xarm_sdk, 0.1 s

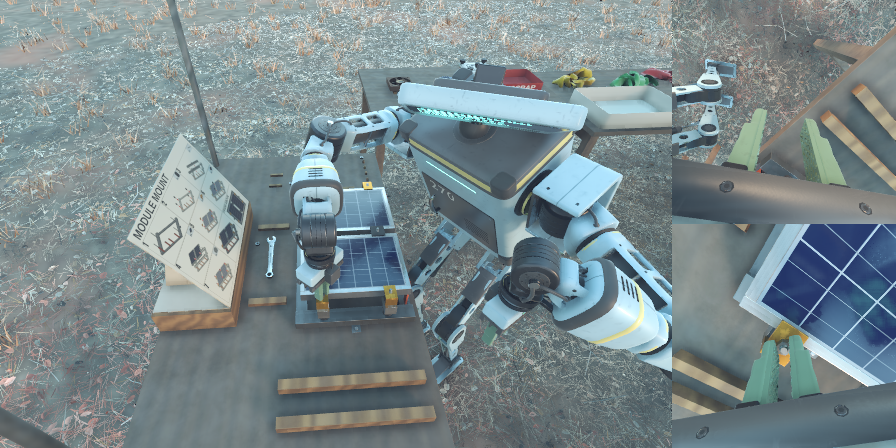R 578 11 929, 0 0 -100, -96 -30 0, 12. L 365 331 989, 1 0 -100, 100 1 1, 34. Base. Camera 840 460 1643, -41 -60 -69, -83 57 0
right.set_servo_cartesian([577.7, 11.5, 928.7, -179.9, 0.2, -72.8])
right.set_gripper_position(93)
left.set_servo_cartesian([364.6, 331.2, 988.5, 179.4, 0.2, 90.3])
left.set_gripper_position(262)
base.move(0.0, 0.0, 0.0)

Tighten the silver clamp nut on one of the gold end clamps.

right.set_servo_cartesian([577.6, 11.6, 928.8, -179.9, 0.3, -71.7])
right.set_gripper_position(0)
left.set_servo_cartesian([364.7, 331.1, 988.5, 179.3, 0.1, 90.4])
